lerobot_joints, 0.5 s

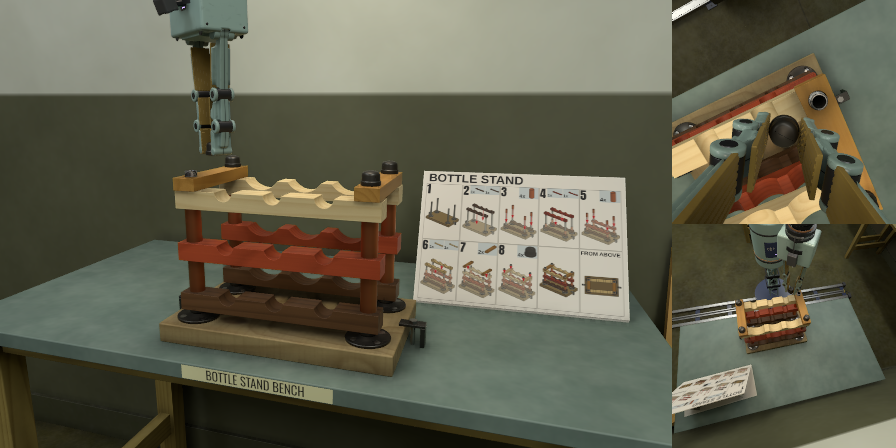R joints 0 28 117 -1 35 -145, 680 -1 356, 0 -1 -100, 55 83 -1, 31. Torso joints 238. Base. Camera -90 -447 412, 93 28 -23, 29 -96 0
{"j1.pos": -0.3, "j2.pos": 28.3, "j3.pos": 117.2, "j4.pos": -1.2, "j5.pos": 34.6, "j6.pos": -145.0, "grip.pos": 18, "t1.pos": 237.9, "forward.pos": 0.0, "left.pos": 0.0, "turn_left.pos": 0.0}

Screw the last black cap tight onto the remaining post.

{"j1.pos": -4.0, "j2.pos": 29.1, "j3.pos": 118.3, "j4.pos": 0.2, "j5.pos": 32.6, "j6.pos": -154.5, "grip.pos": 12, "t1.pos": 238.0, "forward.pos": 0.0, "left.pos": 0.2, "turn_left.pos": 0.0}
